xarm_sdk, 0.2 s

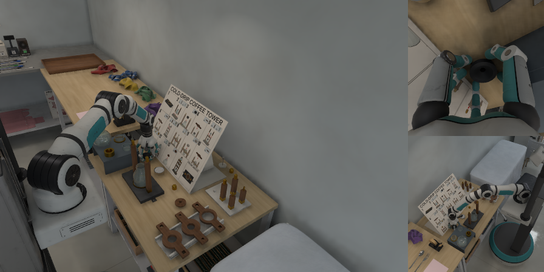R 564 458 20, 0 0 -100, -12 99 0, 69, tips 0 -26 146, 39 -12 146, 34 46 146, -26 36 147, -27 -9 146. Base. Camera 35 -762 1012, 51 67 -54, 82 -57 6
arm.set_servo_cartesian([564.2, 458.3, 20.0, 179.8, -0.1, -173.0])
arm.set_gripper_position(373)
arm.move_thumb(0.0, -26.4, 146.4)
arm.move_index(38.6, -12.4, 146.4)
arm.move_middle(33.6, 46.4, 146.4)
arm.move_ring(-26.4, 35.8, 147.1)
arm.move_little(-27.0, -9.1, 146.2)
base.move(0.0, 0.0, 0.0)

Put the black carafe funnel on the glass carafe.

arm.set_servo_cartesian([563.9, 458.0, 20.2, 179.8, 0.0, -173.0])
arm.set_gripper_position(365)
arm.move_thumb(0.0, -23.9, 147.0)
arm.move_index(37.1, -11.9, 146.9)
arm.move_middle(31.6, 44.0, 146.4)
arm.move_ring(-25.0, 33.8, 147.1)
arm.move_little(-25.6, -8.6, 146.2)
base.move(-0.1, 0.2, 0.0)
